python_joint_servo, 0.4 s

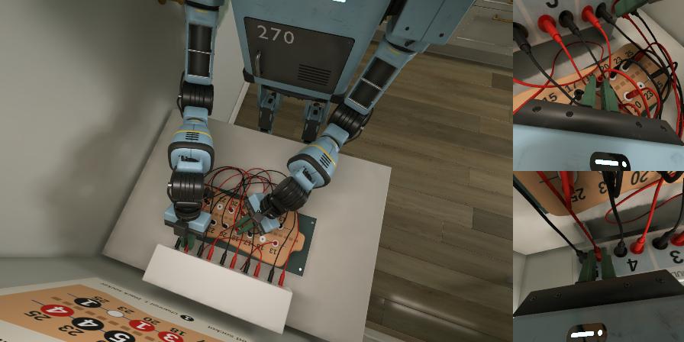R joints 41 3 -24 79 1 -74 24, 617 -144 113, 62 0 -78, 0 100 0, 10. L joints 23 -8 -18 84 23 -54 148, 529 -24 67, 57 -57 -59, -71 -71 0, 11. Torso joints 520. Base. Camera 580 85 836, -30 -14 -94, -31 95 -5
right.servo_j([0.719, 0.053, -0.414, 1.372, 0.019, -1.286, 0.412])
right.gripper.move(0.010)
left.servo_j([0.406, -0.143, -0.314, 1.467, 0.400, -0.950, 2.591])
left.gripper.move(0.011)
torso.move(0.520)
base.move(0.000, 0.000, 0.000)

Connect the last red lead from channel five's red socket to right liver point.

right.servo_j([0.744, 0.047, -0.411, 1.333, 0.018, -1.254, 0.410])
right.gripper.move(0.000)
left.servo_j([0.422, -0.144, -0.313, 1.425, 0.395, -0.957, 2.588])
left.gripper.move(0.000)
torso.move(0.519)
